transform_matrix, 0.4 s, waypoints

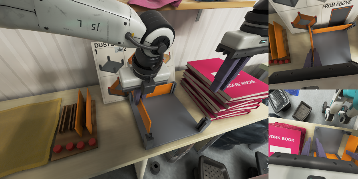R 343 -361 203, 0 0 -100, -2 100 0, 20. L 415 -109 128, 26 0 -97, 2 -100 0, 5. Base. Head -15 42. Camera 151 -22 437, 72 -19 -67, -26 -97 0
right matrix: -1.000 -0.017 0.002 0.343 -0.017 1.000 0.003 -0.361 -0.002 0.003 -1.000 0.203; gripper: 0.020
left matrix: 0.966 0.017 0.257 0.415 0.017 -1.000 0.002 -0.109 0.257 0.002 -0.966 0.128; gripper: 0.005
base: 0.000 0.000 0.000
head: -0.263 0.734

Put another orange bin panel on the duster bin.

right matrix: -1.000 -0.018 0.002 0.342 -0.018 1.000 0.002 -0.361 -0.002 0.002 -1.000 0.203
left matrix: 0.967 0.017 0.255 0.415 0.016 -1.000 0.005 -0.110 0.255 -0.001 -0.967 0.120; gripper: 0.000
